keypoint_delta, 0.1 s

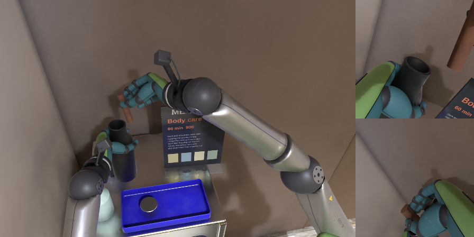R -129 405 550, -86 51 2, 1 -2 100, 17, tips 15 30 124, 21 62 126, 4 62 125, -13 55 121, -27 58 110. L -141 566 578, 65 41 64, 65 14 -75, 34, tips 19 -25 122, 21 -73 124, 4 -74 124, -12 -79 122, -27 -86 109. Camera 771, 0 65 76, 100 1 0

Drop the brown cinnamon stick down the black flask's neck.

R485508507484468519484469489t502513496i500492497m500496499r500501500l500500500 L500499500490498511510503488t502472492i499516498m500501500r500506499l501502500
